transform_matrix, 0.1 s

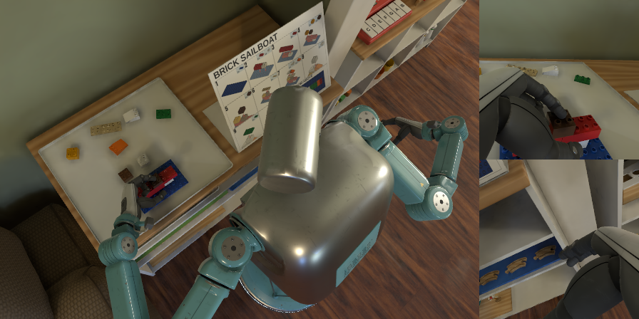R 77 -422 738, 26 79 -55, 76 -52 -40, 96, tips 15 -12 123, 21 106 124, 4 106 125. L 426 262 857, -4 -78 -63, -100 9 -4, 21, tips 15 -21 124, 18 -71 125, 6 -43 74. Base. Camera 99 328 1823, 22 -29 -93, -69 -72 6
right matrix: 0.602 0.756 0.259 0.077 0.312 -0.520 0.795 -0.422 0.735 -0.398 -0.549 0.738; gripper: 0.096; thumb: 0.015 -0.012 0.123; index: 0.021 0.106 0.124; middle: 0.004 0.106 0.125
left matrix: -0.087 -0.995 -0.041 0.426 -0.624 0.087 -0.777 0.262 0.777 -0.042 -0.628 0.857; gripper: 0.021; thumb: 0.015 -0.021 0.124; index: 0.018 -0.071 0.125; middle: 0.006 -0.043 0.074
base: 0.000 0.000 0.000

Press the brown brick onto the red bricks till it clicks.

right matrix: 0.602 0.755 0.258 0.078 0.313 -0.521 0.794 -0.421 0.734 -0.398 -0.550 0.738
left matrix: -0.068 -0.995 -0.068 0.425 -0.634 0.095 -0.767 0.260 0.770 -0.009 -0.638 0.854; gripper: 0.023; thumb: 0.016 -0.021 0.124; index: 0.014 -0.074 0.125
